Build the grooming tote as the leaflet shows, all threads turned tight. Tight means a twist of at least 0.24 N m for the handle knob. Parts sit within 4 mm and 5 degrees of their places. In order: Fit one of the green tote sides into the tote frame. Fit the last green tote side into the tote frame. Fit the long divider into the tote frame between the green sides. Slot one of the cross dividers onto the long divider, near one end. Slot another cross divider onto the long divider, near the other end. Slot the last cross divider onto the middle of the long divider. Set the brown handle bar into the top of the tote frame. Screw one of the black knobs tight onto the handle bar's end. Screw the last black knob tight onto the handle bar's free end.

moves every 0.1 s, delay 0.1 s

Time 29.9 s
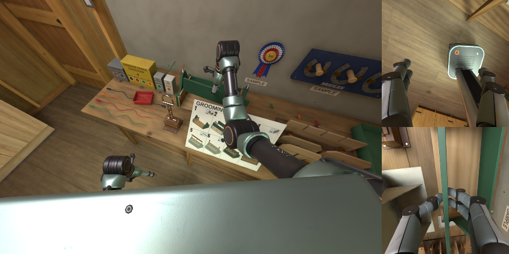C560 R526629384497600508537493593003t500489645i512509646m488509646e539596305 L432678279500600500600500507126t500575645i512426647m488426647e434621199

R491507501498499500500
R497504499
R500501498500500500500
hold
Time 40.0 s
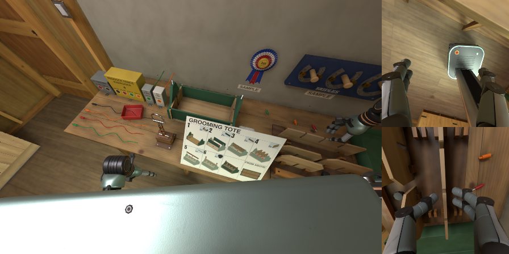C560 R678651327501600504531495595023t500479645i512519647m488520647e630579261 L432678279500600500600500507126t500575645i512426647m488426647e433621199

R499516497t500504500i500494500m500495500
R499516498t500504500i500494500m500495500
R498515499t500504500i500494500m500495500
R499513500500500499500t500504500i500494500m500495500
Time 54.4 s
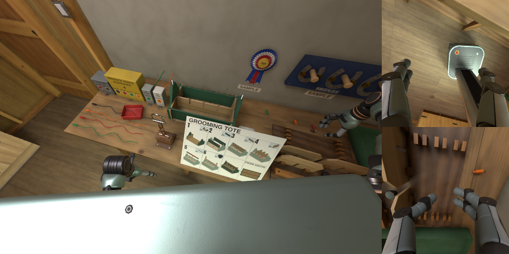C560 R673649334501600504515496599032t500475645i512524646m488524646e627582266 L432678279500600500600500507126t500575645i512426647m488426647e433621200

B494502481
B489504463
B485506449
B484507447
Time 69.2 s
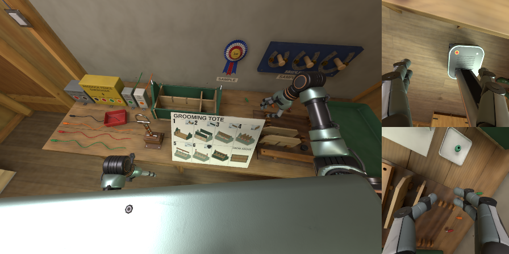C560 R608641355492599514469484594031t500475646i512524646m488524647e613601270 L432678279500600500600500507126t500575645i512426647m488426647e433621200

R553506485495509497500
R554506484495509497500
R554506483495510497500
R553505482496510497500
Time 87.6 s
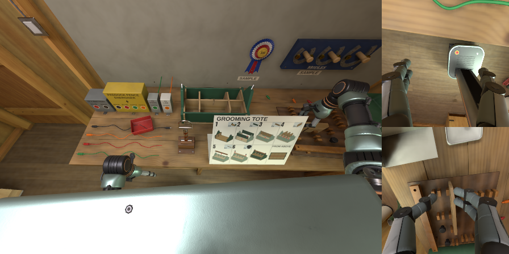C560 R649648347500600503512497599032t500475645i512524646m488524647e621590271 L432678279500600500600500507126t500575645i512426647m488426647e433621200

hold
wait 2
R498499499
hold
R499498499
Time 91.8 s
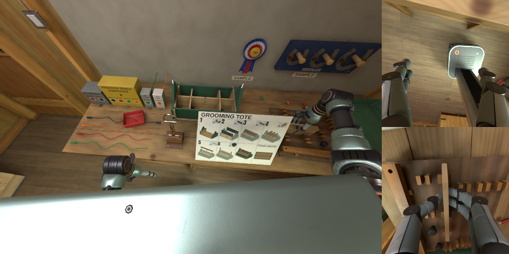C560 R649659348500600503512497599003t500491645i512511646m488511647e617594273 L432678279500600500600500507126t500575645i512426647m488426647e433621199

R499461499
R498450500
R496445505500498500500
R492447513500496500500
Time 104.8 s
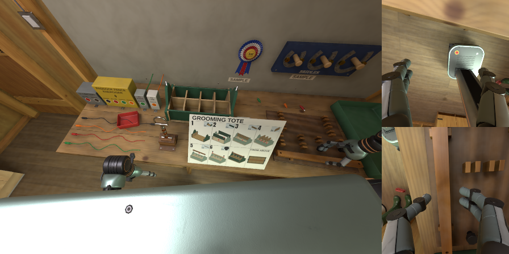C560 R672667304482598505515498599055t500463645i512535647m488536647e630573247 L430678279499600500600501507126t500575645i512426647m488426647e428621198

R493492496501500499500
hold
R504504500
hold
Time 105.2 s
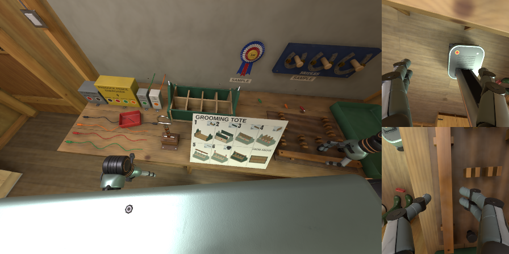C560 R674664305483598506515497599055t500463645i512535647m488536647e635573249 L432678279500600500600500507126t500575645i512426647m488426647e433621200

hold
hold
hold
R497504499t500503500i500497500m500496500
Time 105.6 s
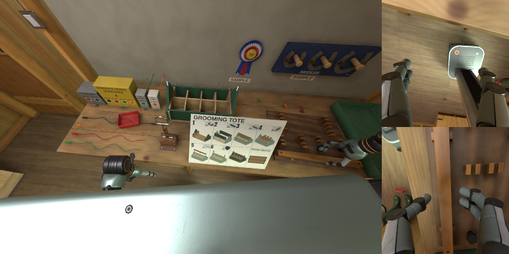C560 R673665305483598506514497599055t500463645i512535647m488536647e634573249 L431678279500600500600500507126t500575645i512426647m488426647e432621200

R499512499t500505500i500495500m500495500
R499515499m500495500
R499514499t500505500i500495500m500494500
R498512500t500505500i500495500m500494500
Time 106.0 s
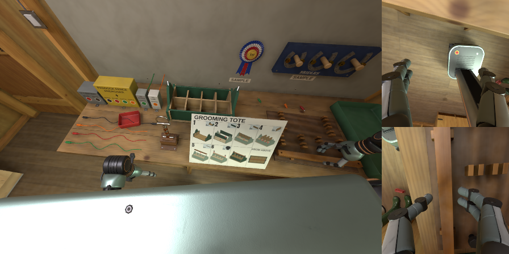C560 R673670305483598506515497599045t500468645i512530647m488530647e631580250 L431678279500600500600500507126t500575645i512426647m488426647e432621200

R498512499t500505500i500495500m500494500
R499510499t500505500i500495500m500494500
R499510499t500505500i500495500m500494500
Rt500505500i500495500m500494500
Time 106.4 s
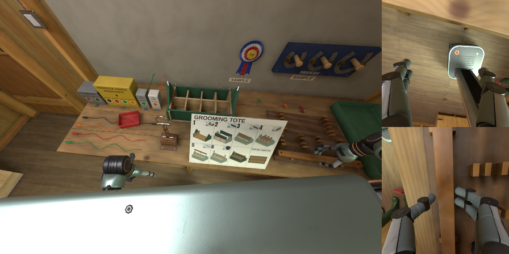C560 R673675305483598506514497599034t500473645i512525647m488524647e629585253 L432678279500600500600500507126t500575645i512426647m488426647e433621200

R499501499t500505500i500495500m500494500
Rt500499500i500495500m500500499
Rt500504499i500497499m500496498
Rt500513495i500491497m500489496
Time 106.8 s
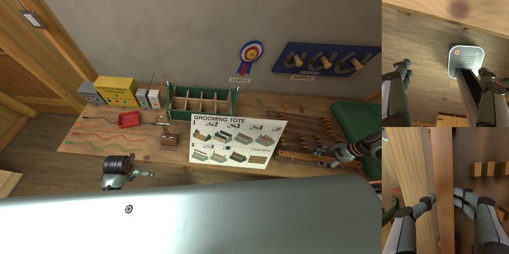C560 R673676305483598506514497599030t500475646i512522647m488522647e629585253 L432678279500600500600500507126t500575645i512426647m488426647e433621200

R498498499t500523491i500485494m500483494
R497495499t500525490i500483494m500481494
R498487499
R498477501t500523491i500483494
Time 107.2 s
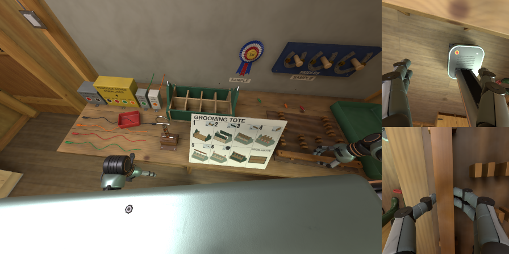C560 R672674305483598506514497599026t500478645i512521646m488521647e630583251 L431678279500600500600500507126t500575645i512426647m488426647e432621200

R494469509500502500500m500481493
R487464519500506500500
R479466531500509501500
R474470540500510501500
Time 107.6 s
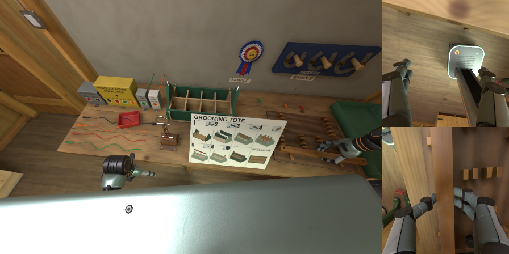C560 R669663310484598506520497598026t500478645i512521646m488521647e634572250 L431678279500600500600500507126t500575645i512426647m488426647e432621200

R472473543500510500500
R472474543500510500500
R472474542500509500500
R471474541501508500500
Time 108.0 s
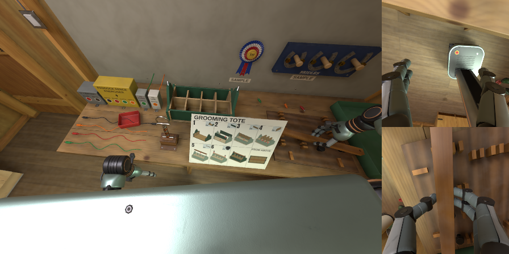C560 R657651330484598508535498594026t500478645i512521646m488521647e632576255 L431678279500600500600500507126t500575645i512426647m488426647e433621200

R469474541501507500500
R468474541500506500500
R467474541500505500500
R466475540500505500500
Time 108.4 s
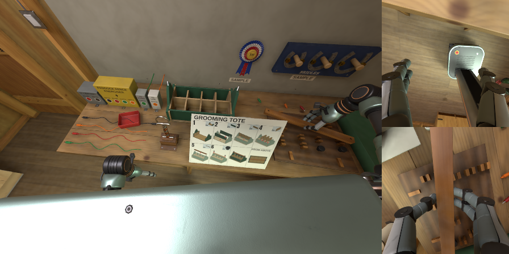C560 R646642345485598510542498591026t500478645i512521646m488521647e625585267 L431678279500600500600500507126t500575645i512426647m488426647e433621200

R464475539501504500500
R463475538501503500500
R462476536
R460477536500501500500
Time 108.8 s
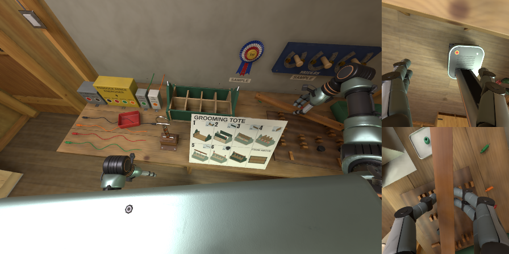C560 R629632363485598511547497588026t500478645i512521646m488521647e615590282 L432678279500600500600500507126t500575645i512426647m488426647e433621199

R459479534500501500500
R457479533
R456480530501500500500
R455481528501499500500
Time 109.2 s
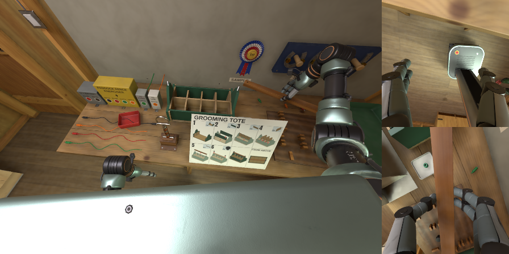C560 R614625375485598511548497588026t500478645i512521646m488521647e601590297 L432678279500600500600500507126t500575645i512426647m488426647e433621199

R452482526501498500500
R449483524500497500500
R447485522500496500500
R448488519500496500500
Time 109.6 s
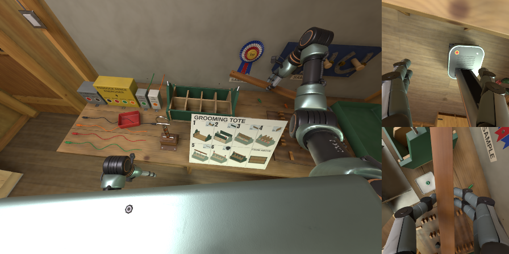C560 R592618387485598510544497590026t500478645i512521646m488521647e587587307 L432678279500600500600500507126t500575645i512426647m488426647e433621199

R445489517501496501500
R445490513501495501500 L500499499
R445491510501494500500
R443493508500494500500
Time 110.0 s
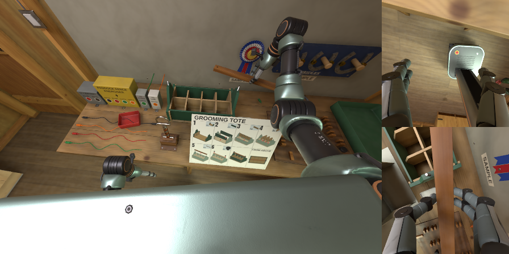C560 R572615393484598510539497592026t500478645i512521646m488521647e573585313 L432678279500600500600500507126t500575645i512426647m488426647e433621199

R443495505500494500500
R442496503500493500500
R444498500500492500500
R443498499500492500500
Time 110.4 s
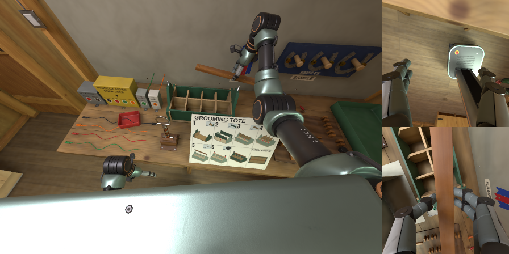C560 R549613395483598508530497595026t500478645i512521646m488521647e558583315 L432678279500600500600500507126t500575645i512426647m488426647e434621199

R443499496500492500500
R444500495500491500500
R446501493500490500500
R451501493501491500500
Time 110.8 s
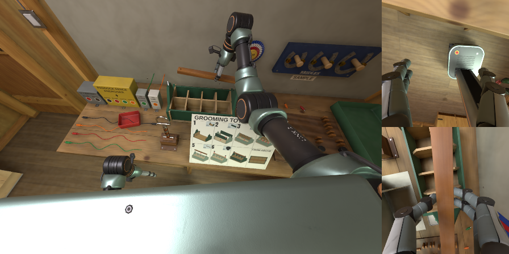C560 R523614394483598505516497599026t500478645i512521646m488521647e544581315 L432678279500600500600500507126t500575645i512426647m488426647e434621199

R466504494501494500500
R481507496500496500500
R494506497
R499502498
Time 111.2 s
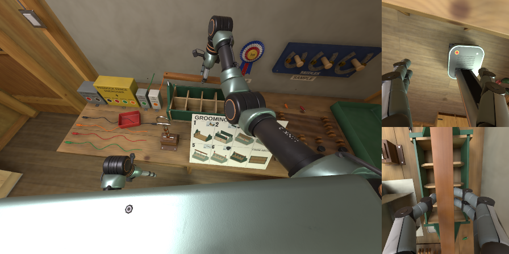C560 R513617392483598504510497599026t500478645i512521646m488521647e539580314 L432678279500600500600500507126t500575645i512426647m488426647e434621199

R500500498
hold
hold
hold
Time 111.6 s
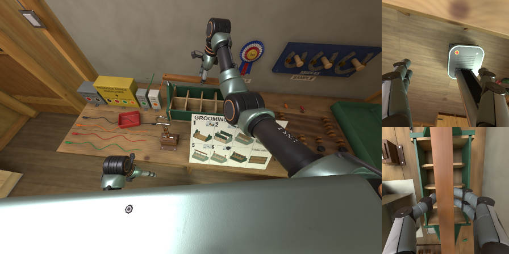C560 R512617392483598505510497599026t500478645i512521646m488521647e539581314 L432678279500600500600500507126t500575645i512426647m488426647e434621199

hold
hold
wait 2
R503498498
hold
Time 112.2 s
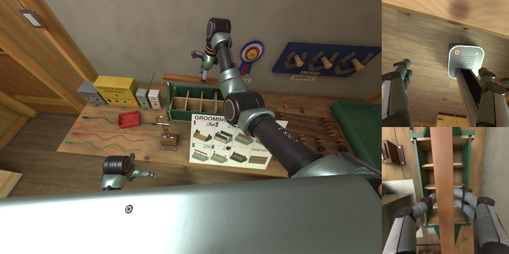C560 R513617392483598505510497599026t500478645i512521646m488521647e539581314 L432678279500600500600500507126t500575645i512426647m488426647e434621199

hold
hold
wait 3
R502502500500500499500
R502506501499500498500
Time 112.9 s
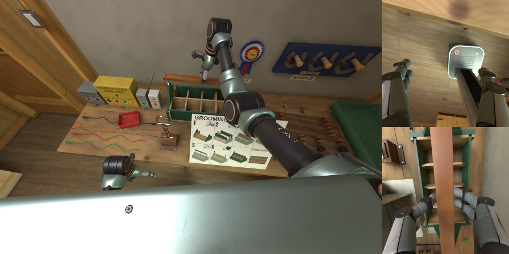C560 R513618392483599504510497599026t500478645i512521646m488521647e539581314 L432678279500600500600500507126t500575645i512426647m488426647e434621199

R502509501499500498500
R501508499
R501508498
R501506498
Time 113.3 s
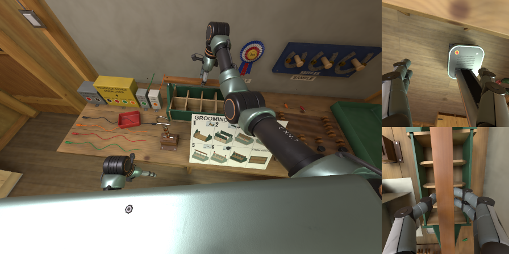C560 R514622393485599504510498600026t500478645i512521646m488521647e539581314 L432678279500600500600500507126t500575645i512426647m488426647e434621199

R501503498
hold
R500499499
hold
hold
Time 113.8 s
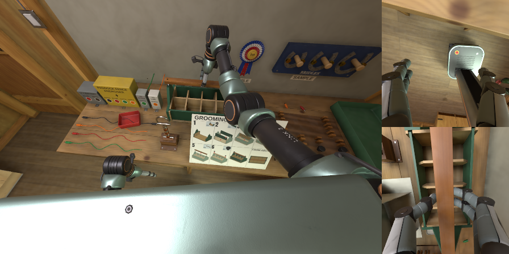C560 R514623393485599504510498600026t500478645i512521646m488521647e539581314 L432678279500600500600500507126t500575645i512426647m488426647e434621199

hold
R501505498
R501511498
R501513498
R501509499
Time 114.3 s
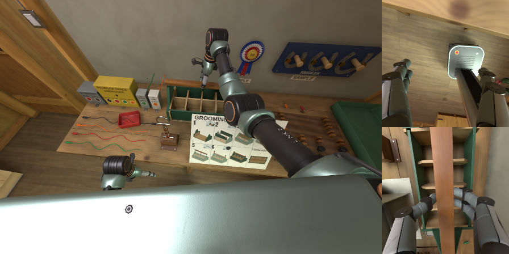C560 R514627393485599503510498600026t500478645i512521646m488521647e539582313 L432678279500600500600500507126t500575645i512426647m488426647e434621199

R501504499
hold
hold
Rt500512496i500491497m500490497
Rt500499500i500499500m500499500
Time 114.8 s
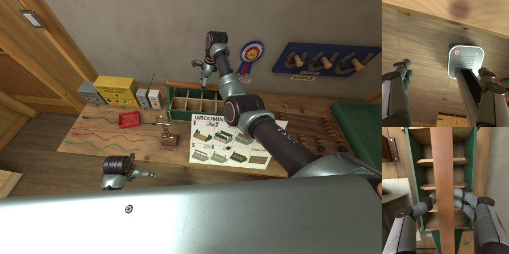C560 R514628393485599504510498600026t500477645i512521646m488521647e539582313 L432678279500600500600500507126t500575645i512426647m488426647e434621199

R501497499t500499500i500501500m500501500
R501494499t500498500i500503500m500503500
R501486498t500498500i500504500m500504500
R503477499500499500500t500493500i500509500m500509500
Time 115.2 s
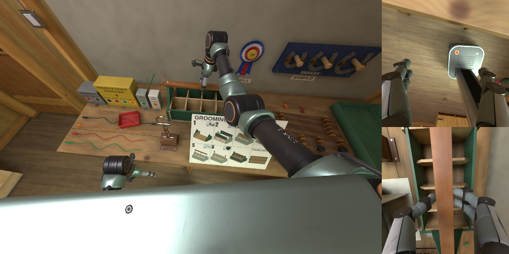C560 R514626393485599504510498600032t500474645i512523647m488523647e539582314 L432678279500600500600500507126t500575645i512426647m488426647e434621199

R517473501500495499500t500488500i500512500m500513500
R535475504499490499500t500490500
R549482505499486499500
R557486506499484499500i500503500
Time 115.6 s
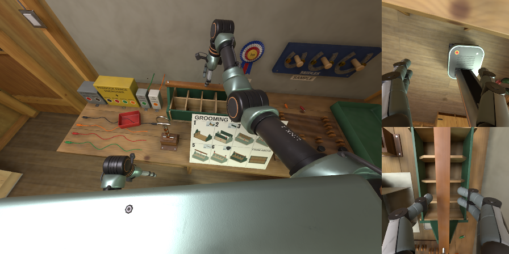C560 R523617394486599502500499600053t500464645i512534647m488534647e546577317 L432678279500600500600500507126t500575645i512426647m488426647e434621199

R558492503500483499500
R558494501500483499500
R558498498500482499500
R557501496501482499500
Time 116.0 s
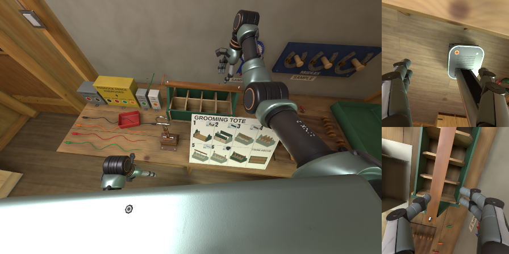C560 R549614396487599498473499596055t500463645i512536647m488536647e558573319 L432678279500600500600500507126t500575645i512426647m488426647e433621199

R557506492501482498500
R557508490501483498500
R555511487501484499500
R553513484501484499500
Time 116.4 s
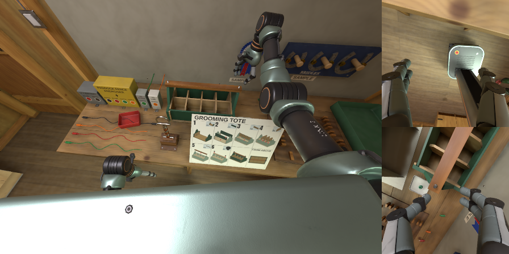C560 R570617394489599496453498588056t500463645i512536647m488536647e571576318 L432678279500600500600500507126t500575645i512426647m488426647e433621199

R552516480501485499500
R550516478501486499500
R548518476501487498500
R547520474501487498500
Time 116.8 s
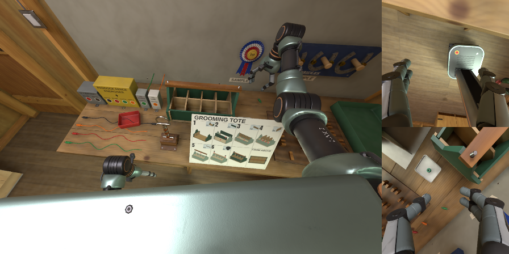C560 R592624386491600496435498576056t500463645i512536647m488536647e583583311 L432678279500600500600500507126t500575645i512426647m488426647e433621199

R545520472501488498500
R545520470501490498500
R544520468501491498500
R542520467501491499500
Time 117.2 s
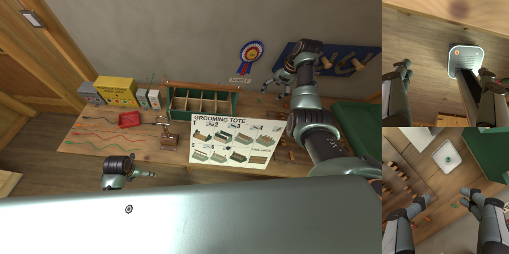C560 R613634374495600496423499564056t500463645i512536647m488536647e596591300 L432678279500600500600500507126t500575645i512426647m488426647e433621199

R541520466501491499500
R541520465501492498500
R540520464501493498500
R540519463501493498500
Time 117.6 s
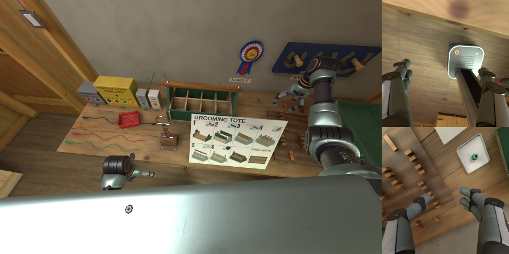C560 R631643360498600497416500554056t500463645i512536647m488536647e608594286 L432678279500600500600500507126t500575645i512426647m488426647e433621199

R539518463501493499500
R539518462501493499500
R539518463501494499500
R540518462501494498500
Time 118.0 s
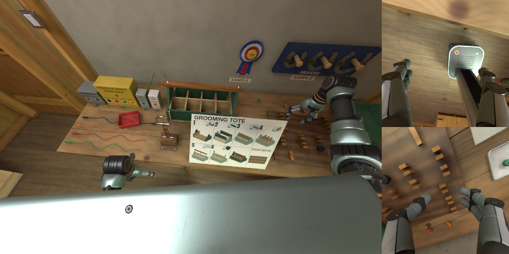C560 R645650347499600498411500546056t500463645i512536647m488536647e619592272 L432678279500600500600500507126t500575645i512426647m488426647e433621200

R539517462500493499500
R538516462500493500500
R538516463501493500500
R534514467501494500500
